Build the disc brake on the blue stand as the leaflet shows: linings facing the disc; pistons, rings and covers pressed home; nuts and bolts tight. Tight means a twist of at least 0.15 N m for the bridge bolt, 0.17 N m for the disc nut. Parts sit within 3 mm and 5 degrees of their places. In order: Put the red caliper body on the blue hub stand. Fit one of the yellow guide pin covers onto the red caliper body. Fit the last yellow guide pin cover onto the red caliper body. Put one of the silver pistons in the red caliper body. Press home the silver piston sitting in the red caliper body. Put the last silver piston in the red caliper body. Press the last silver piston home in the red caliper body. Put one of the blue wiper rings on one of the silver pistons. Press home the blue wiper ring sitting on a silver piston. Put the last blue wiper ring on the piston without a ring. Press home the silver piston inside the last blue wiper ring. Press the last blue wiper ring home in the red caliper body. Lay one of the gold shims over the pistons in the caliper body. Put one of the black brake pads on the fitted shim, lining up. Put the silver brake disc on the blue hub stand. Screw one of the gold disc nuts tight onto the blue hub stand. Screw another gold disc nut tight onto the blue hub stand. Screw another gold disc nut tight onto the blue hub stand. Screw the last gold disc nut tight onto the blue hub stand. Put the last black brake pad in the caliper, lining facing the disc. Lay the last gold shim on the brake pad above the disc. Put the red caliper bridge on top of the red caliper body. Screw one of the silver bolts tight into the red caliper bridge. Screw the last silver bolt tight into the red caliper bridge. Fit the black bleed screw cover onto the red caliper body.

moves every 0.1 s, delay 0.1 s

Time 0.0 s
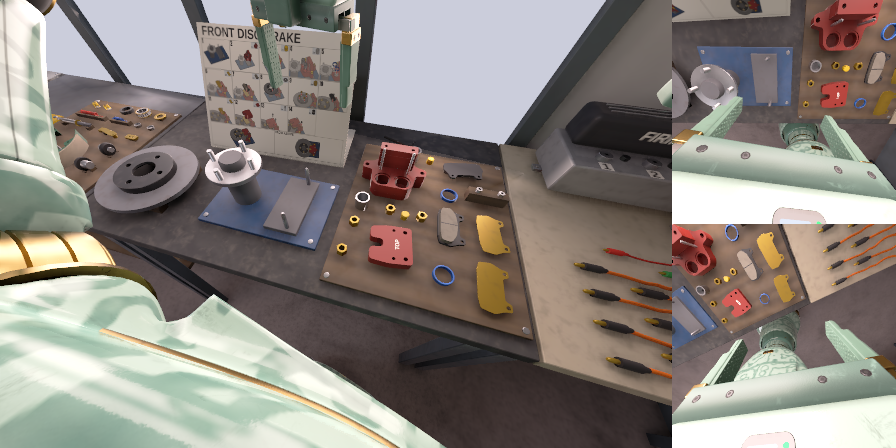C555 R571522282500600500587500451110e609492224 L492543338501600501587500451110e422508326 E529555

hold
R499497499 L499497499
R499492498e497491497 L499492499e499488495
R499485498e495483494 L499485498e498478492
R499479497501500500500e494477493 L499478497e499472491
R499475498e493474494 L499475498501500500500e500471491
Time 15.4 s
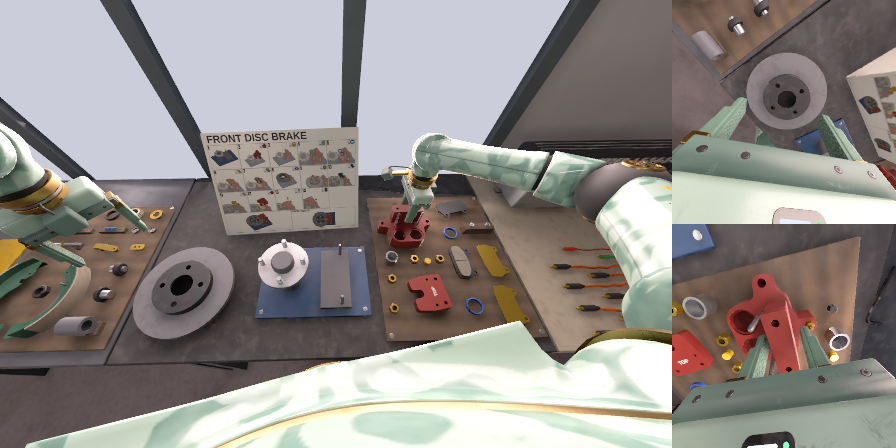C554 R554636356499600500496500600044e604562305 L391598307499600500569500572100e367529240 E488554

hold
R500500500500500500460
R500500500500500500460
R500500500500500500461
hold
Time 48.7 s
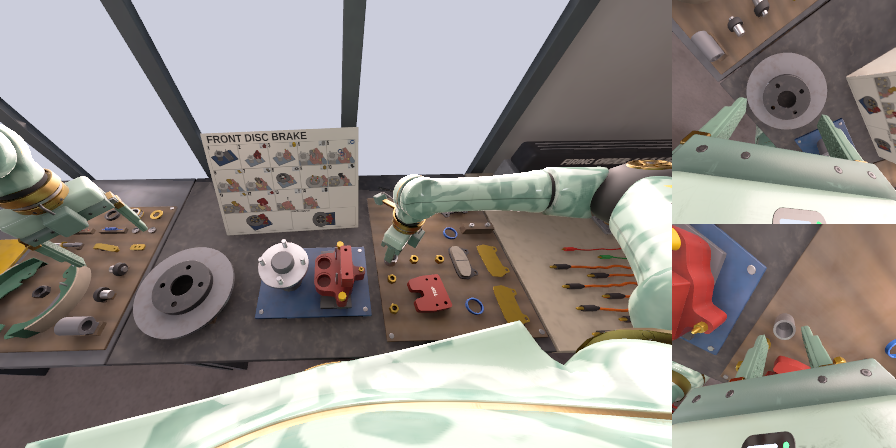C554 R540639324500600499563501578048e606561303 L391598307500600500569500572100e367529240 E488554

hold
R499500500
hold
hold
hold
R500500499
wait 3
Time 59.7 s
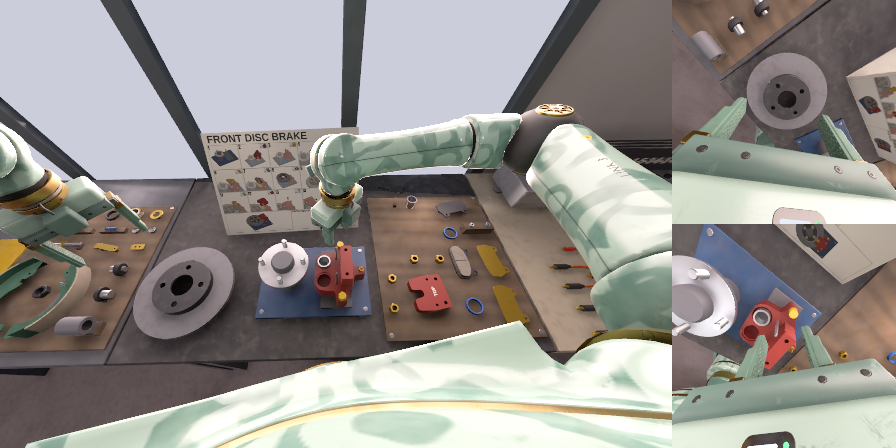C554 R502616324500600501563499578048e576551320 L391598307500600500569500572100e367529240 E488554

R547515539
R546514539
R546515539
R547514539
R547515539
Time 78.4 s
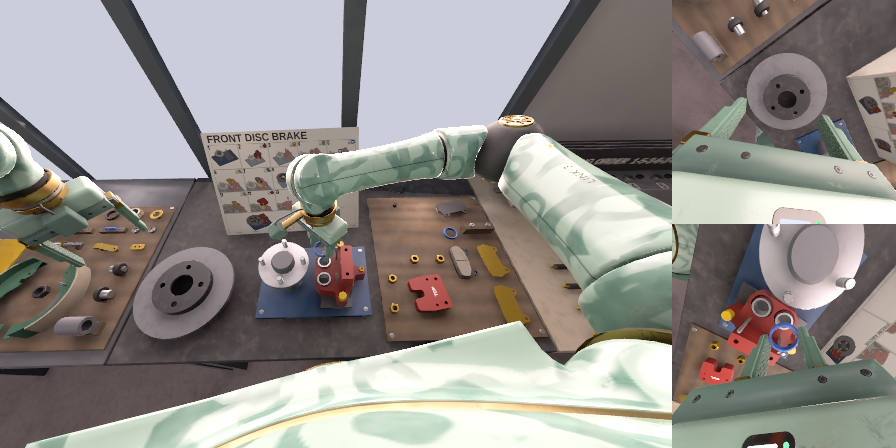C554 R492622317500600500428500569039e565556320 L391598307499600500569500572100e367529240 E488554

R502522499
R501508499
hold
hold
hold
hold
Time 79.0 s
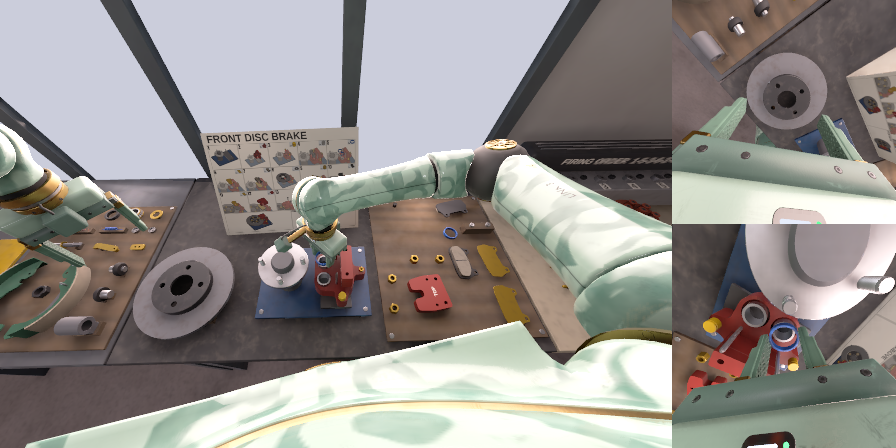C554 R493632317500600500428499569039e564563318 L391598307500600500569500572100e367529240 E488554

R501500499
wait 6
R501502500497500502500
R501504500494500505500
R501505501493500506500
R501505501494500506500
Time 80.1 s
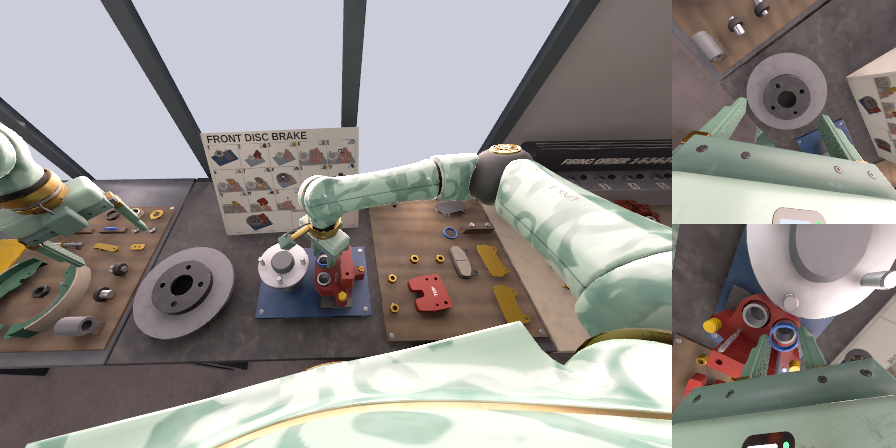C554 R493633317497600496428500569039e567565318 L391598307500600500569500572100e367529240 E488554

R500504501
R500503500
R500502499500500500500
R500502499
hold
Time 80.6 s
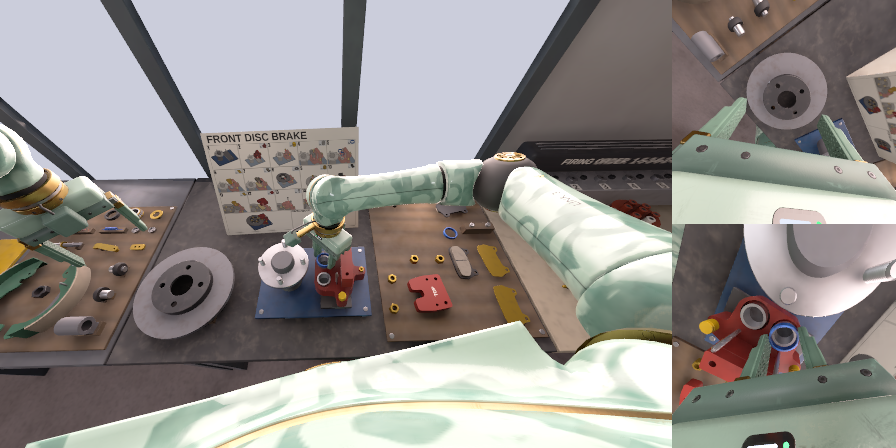C554 R493635317491599490428500569039e570567316 L391598307500600500569500572100e367529240 E488554

R499501499502500499500
R499500499504500496500
R499501499506500494500
R500501500506500494500
R501500500505500495500
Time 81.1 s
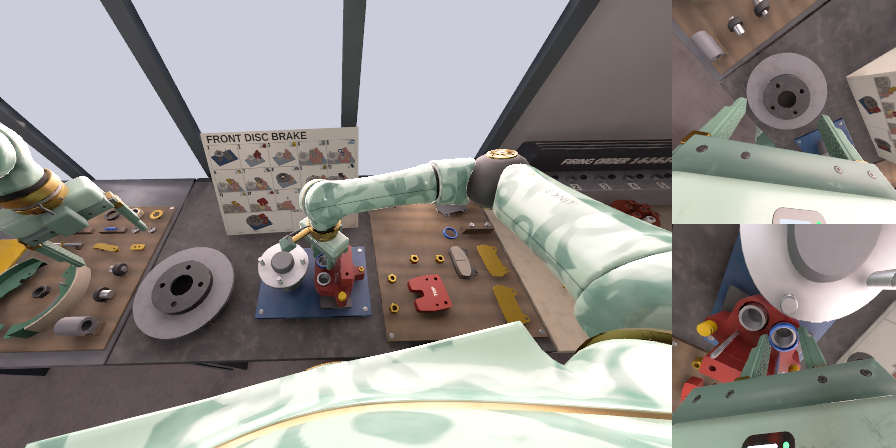C554 R493636317496600495428500569039e566566317 L391598307499600500569500572100e367529240 E488554

hold
R500499500502500499500
R500500500
R500500500500500500500
hold
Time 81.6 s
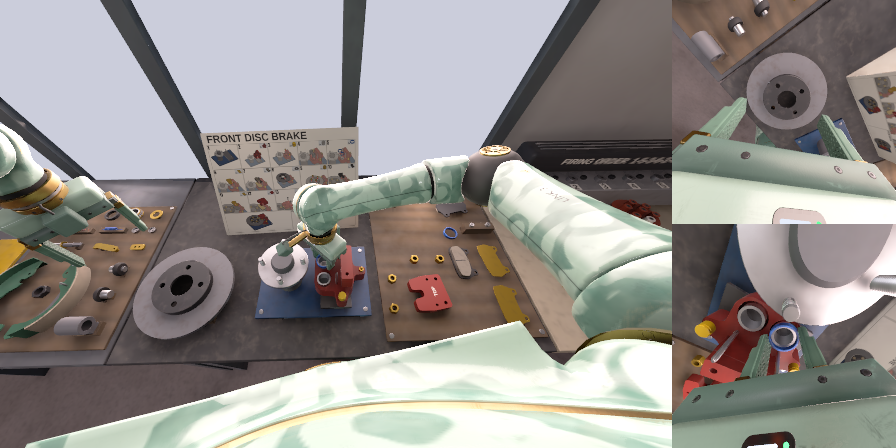C554 R493636317501600501428500569039e564565318 L391598307499600500569500572100e367529240 E488554

hold
R500502500
R500504499
R500506499
R500505500
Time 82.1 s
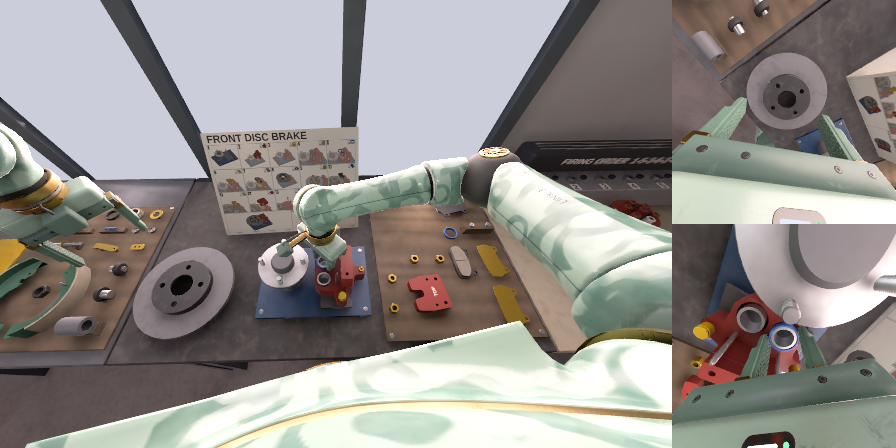C554 R493637317501600500428500569039e564566317 L391598307500600500569500572100e367529240 E488554

hold
hold
hold
R501501500500500500510
R501501500500500500508
hold
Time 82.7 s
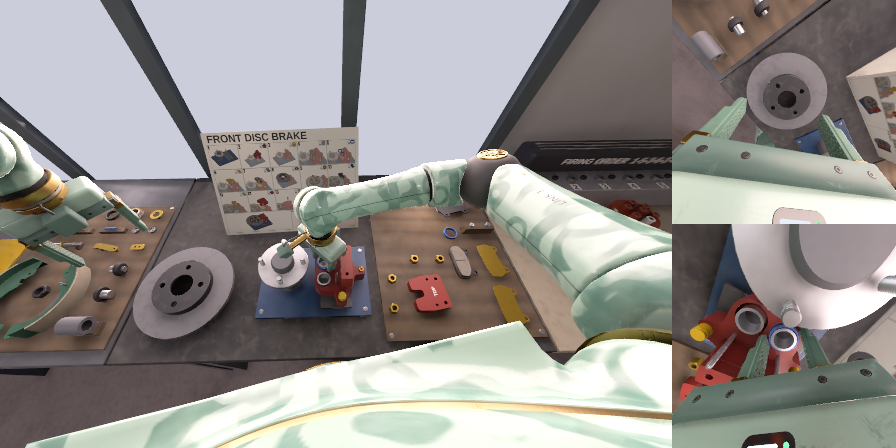C554 R493638317501600501428500569044e563567317 L391598307500600500569500572100e367529240 E488554

hold
R500498499
R500494499
R500491500
hold
R501497500
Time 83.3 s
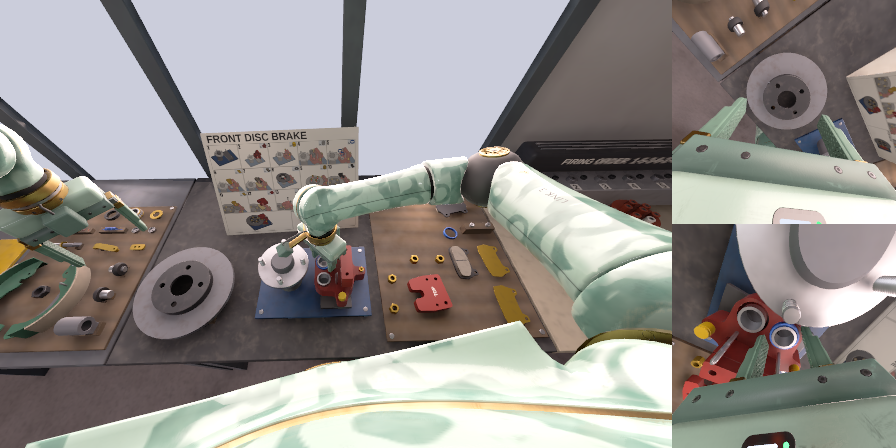C554 R493636317501600501428500569047e564565318 L391598307500600500569500572100e367529240 E488554

hold
R500499499500500500489
hold
hold
hold
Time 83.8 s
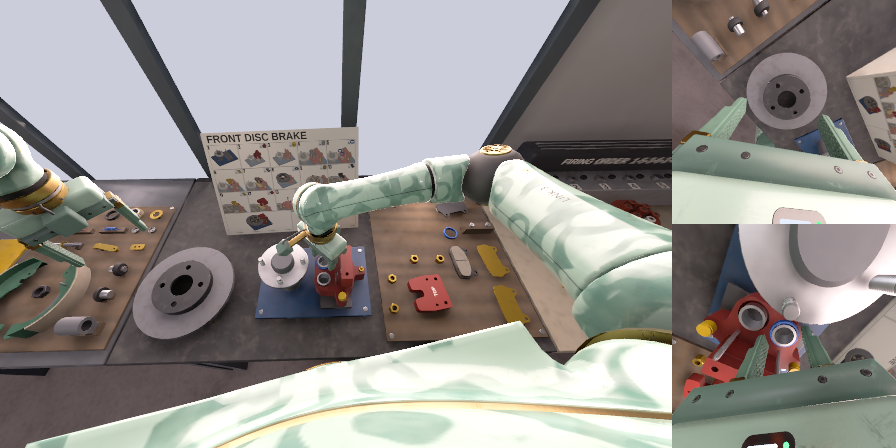C554 R493635317501600501428500569047e564565318 L391598307499600500569500572100e367529240 E488554

hold
hold
R500501500
R500504500
R500506500
R500507500
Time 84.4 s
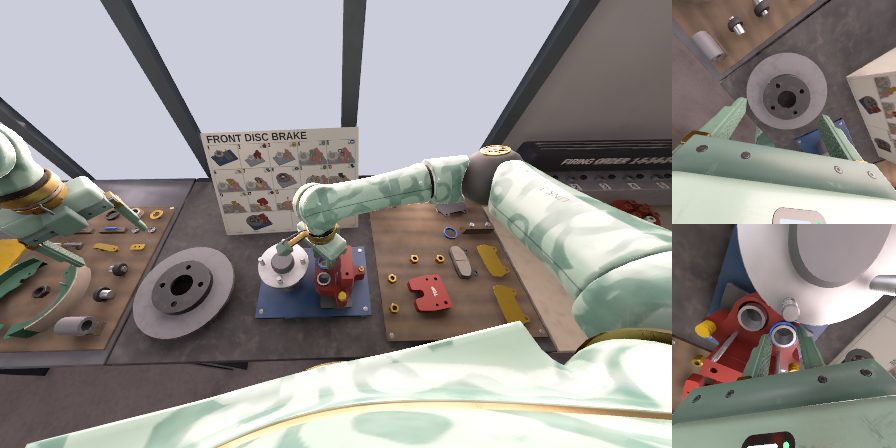C554 R493636317501600500428500569036e564565318 L391598307500600500569500572100e367529240 E488554

R501508500
R501511500
R501513500
hold
hold
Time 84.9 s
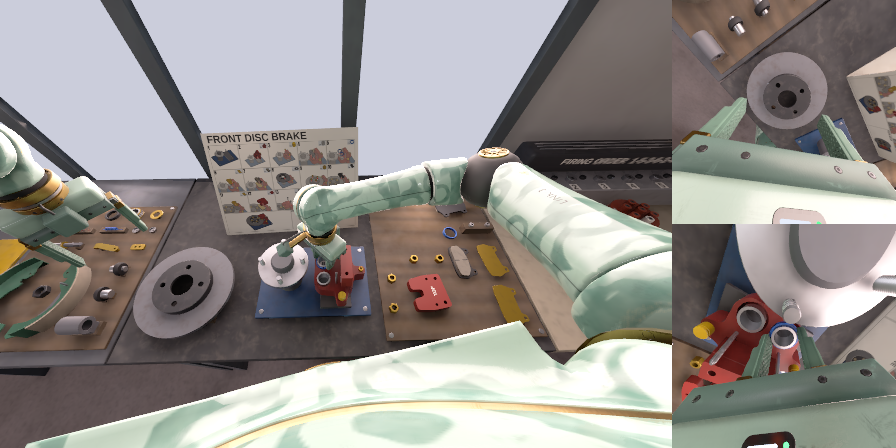C554 R493637318501600501428500569036e563566318 L391598308499600500569500572100e367529241 E488554

hold
R500503500
R500496500
R500494500
hold
hold
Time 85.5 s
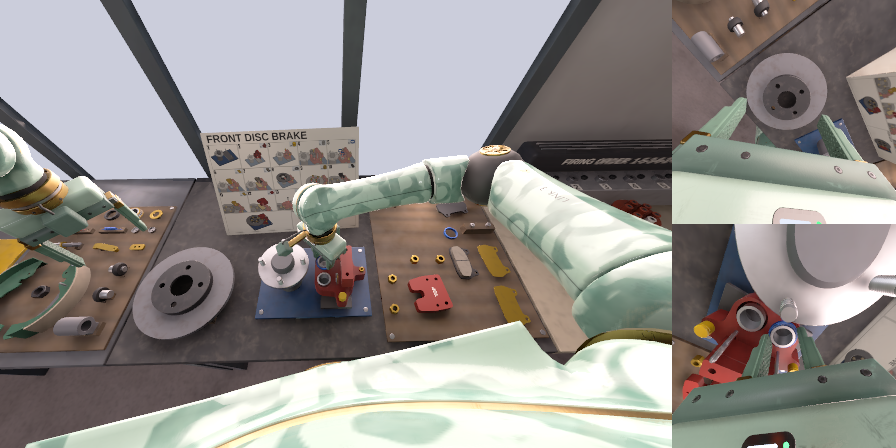C554 R493636317501600501428500569036e564565318 L391598307500600500569500572100e367529240 E488554

hold
R500499500
hold
hold
hold
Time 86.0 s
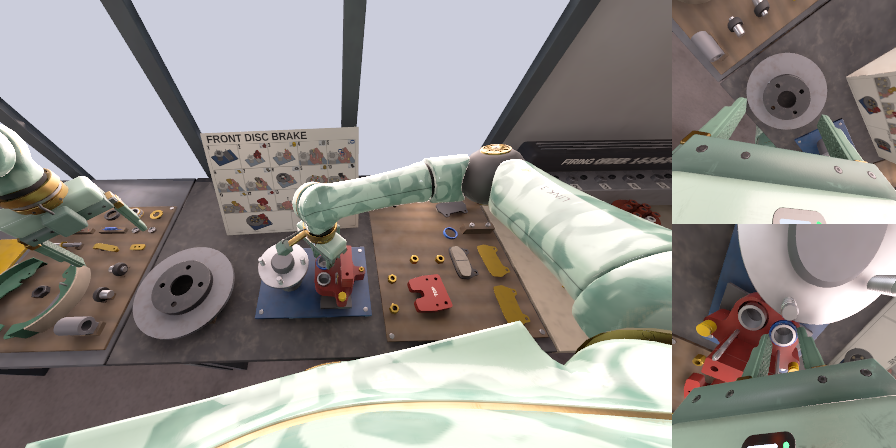C554 R493635317501600500428500569036e564565318 L391598307500600500569500572100e367529240 E488554

R501484500
R501468500
R501459500
R504460500500500500518
R518471505
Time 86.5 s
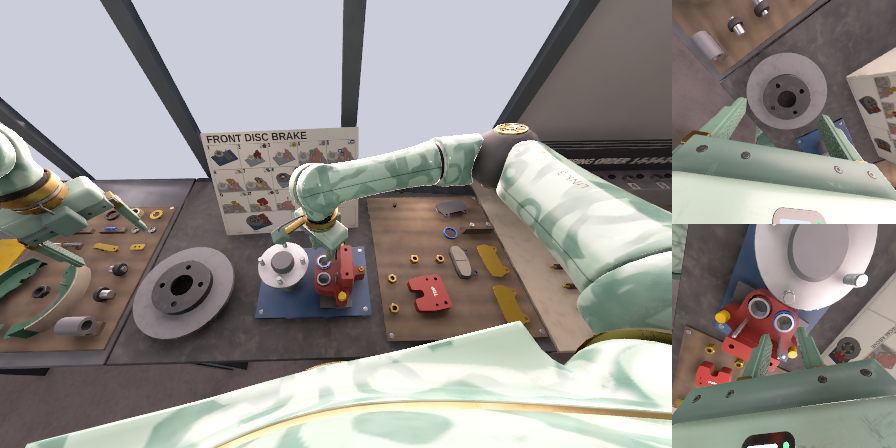C554 R493622317500600501428500569036e565558320 L391598307500600500569500572100e367529240 E488554

R534486510500499500500
R548501514
R554511516499499500500e552510485
R556516517499498500500
R556516517
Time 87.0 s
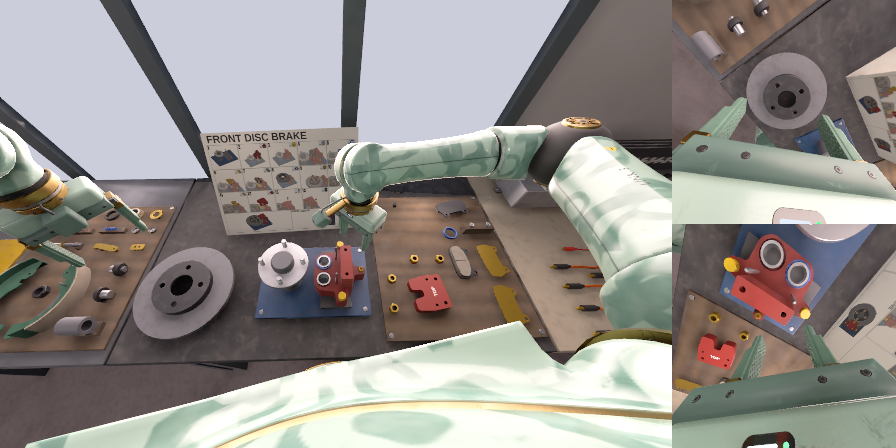C554 R515620324500600500427500568054e584554317 L391598307500600500569500572100e367529240 E488554

R556516517501499500500
R556516517501499500500
R556516517500499500500
R556516517500499500500
R556516517500498500500
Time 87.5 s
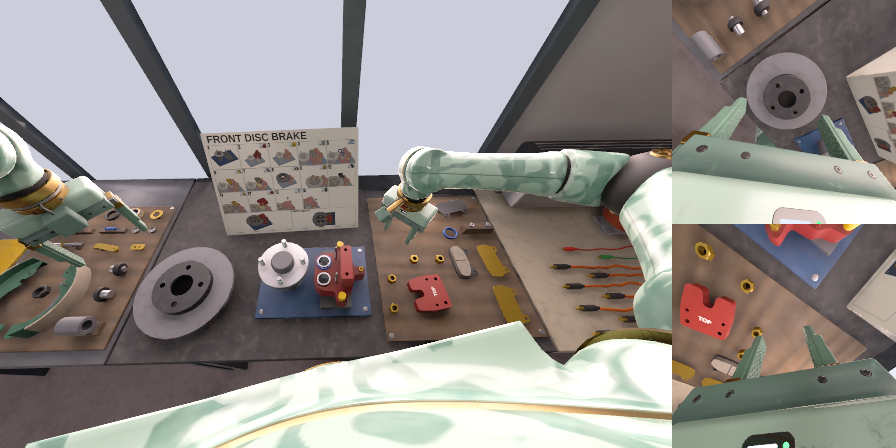C554 R545629333499600500425500567054e607557304 L391598307500600500569500572100e367529240 E488554

R556515517
R556515518
R555516518501499500500
R555516517501498500500
R554516517
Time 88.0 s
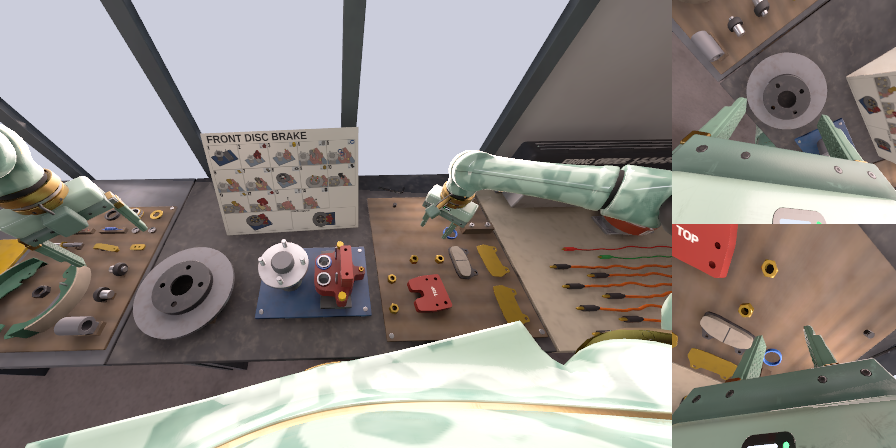C554 R574637342499600500424499565054e620556292 L391598307500600500569500572100e367529240 E488554

R543517513500499500500
R529518509500499499500
R514512505
hold
hold
